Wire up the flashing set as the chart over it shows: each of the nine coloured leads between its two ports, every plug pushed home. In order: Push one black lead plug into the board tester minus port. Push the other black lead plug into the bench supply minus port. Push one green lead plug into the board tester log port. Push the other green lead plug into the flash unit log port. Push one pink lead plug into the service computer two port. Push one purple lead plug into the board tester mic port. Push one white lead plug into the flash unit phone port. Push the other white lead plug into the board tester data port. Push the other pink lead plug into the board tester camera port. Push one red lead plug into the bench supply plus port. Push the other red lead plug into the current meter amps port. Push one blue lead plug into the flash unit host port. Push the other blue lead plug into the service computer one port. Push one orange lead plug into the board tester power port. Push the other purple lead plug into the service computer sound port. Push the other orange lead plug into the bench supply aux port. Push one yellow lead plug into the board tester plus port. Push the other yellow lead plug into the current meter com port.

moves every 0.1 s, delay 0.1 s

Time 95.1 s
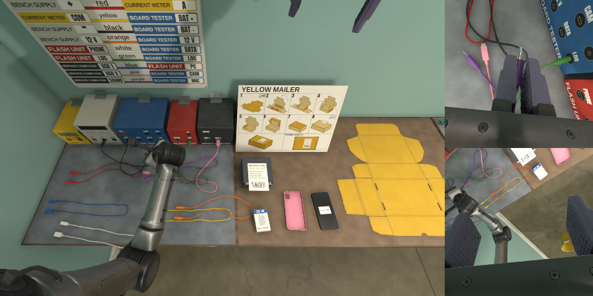C561 R546546339500600500590500457094e559517260 L433670338438569538546493589010e444659244

L499475503503519503500
L499476503502518503500
L500479504502518502500
L500483505503518502500
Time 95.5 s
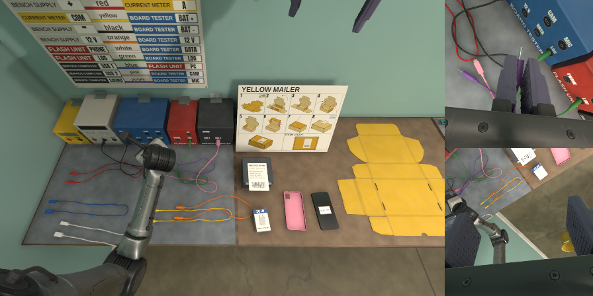C561 R546546339500600500590500457094e559517260 L433660339448565556568492573010e434660241

L500488505503518503500
L501492506502518503500
L501498508502519502500e472496496
L501505510503519502500
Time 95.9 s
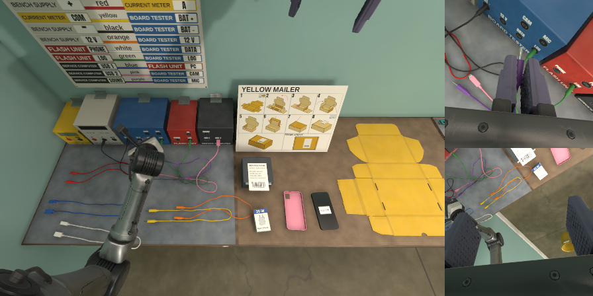C561 R546546339500600500590500457094e559517260 L433654342463561570585492552010e422659240

L501517511503518503500
L502527514502518504500
L502536517502518504500
L502540518503518503500e476492503
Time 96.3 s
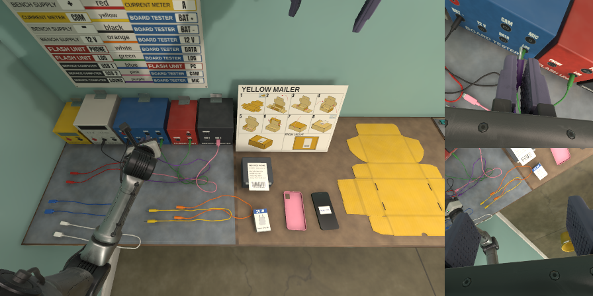C561 R546546339500600500590500457094e559517260 L434660347480557580596495527010e410656238

L502540518503517503500e481492506
L502535517502514503500e485493511
L501522517501509502500e491495514
L500509516
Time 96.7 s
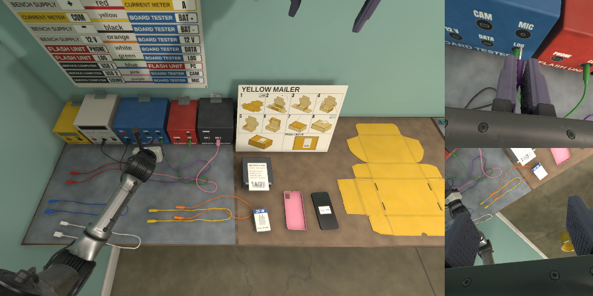C561 R546546339500600500590500457094e559517260 L435676354497553585600500503010e402653241

L500502510
hold
hold
hold
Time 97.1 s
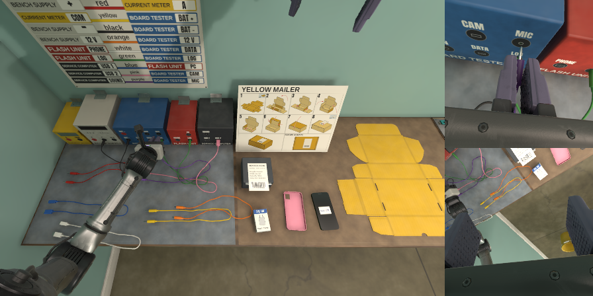C561 R546546339500600500590500457094e559517260 L435679359500553585600500500010e401652245

hold
L500499501496500500500
L500500502492500500500
L500499504488500500500
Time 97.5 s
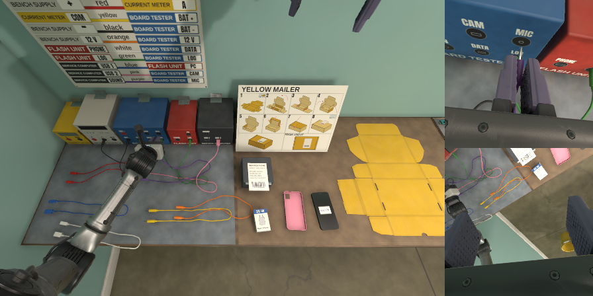C561 R546546339500600500590500457094e559517260 L435679358500555584600500500010e400652246

L500499504485500500500
L500499503484501500500
L500499503485501500500
L500499504490500500500
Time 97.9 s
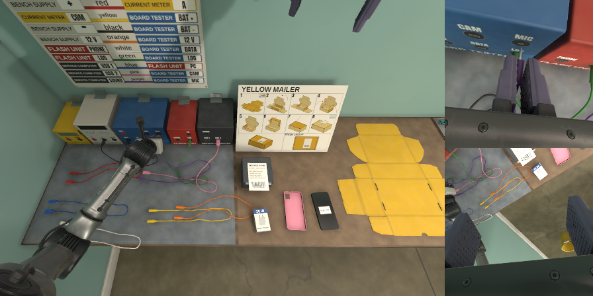C561 R546546339500600500590500457094e559517260 L435678360500572569600500500009e396647257

L500500505494500500500
L500501505
L500500506
hold
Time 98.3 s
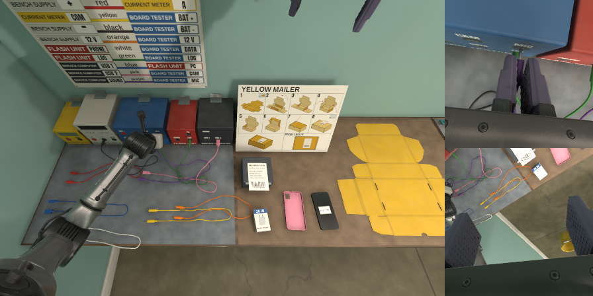C561 R546546339500600500590500457094e559517260 L435678362500577563600500499010e396646260

hold
hold
L500498507503500500500
L500496511505500500500e506502501
L500495513506500499500
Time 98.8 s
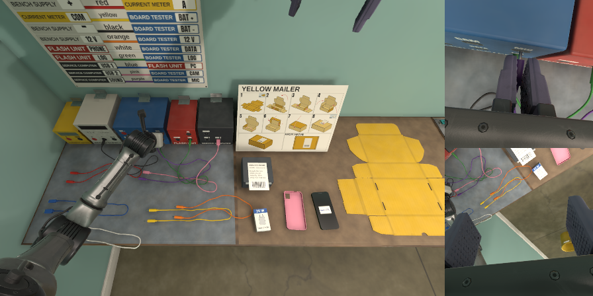C561 R546546339500600500590500457094e559517260 L435678363500577564600500500009e396646261

L500493514506500499500
L500493514505500500500
hold
L500496509
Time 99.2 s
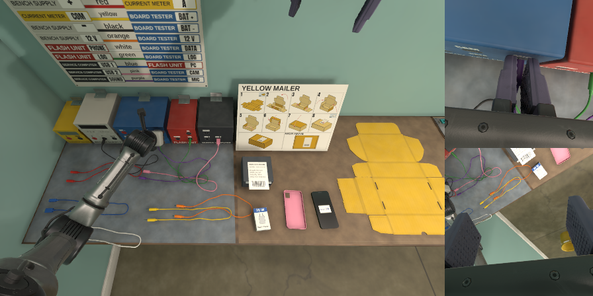C561 R546547339500600500590500457094e559517261 L435678365500575567600500499010e398646262

L500497506
L500498503
L500499500
L500500499
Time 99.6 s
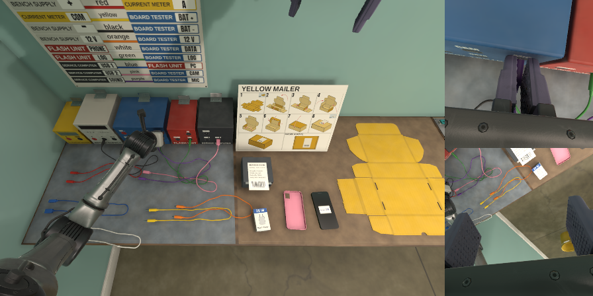C561 R546546339500600500590500457094e559517260 L435678364500574567600500500009e397647260

hold
hold
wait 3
L500499500
L500498503501500500500
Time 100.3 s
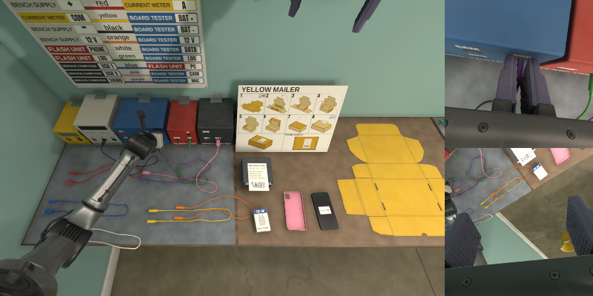C561 R546546339500600500590500457094e559517260 L435678364500573569600500500009e397647259

L500497507503500500500
L500495511505500500500
L500494514506500500500
L500493514
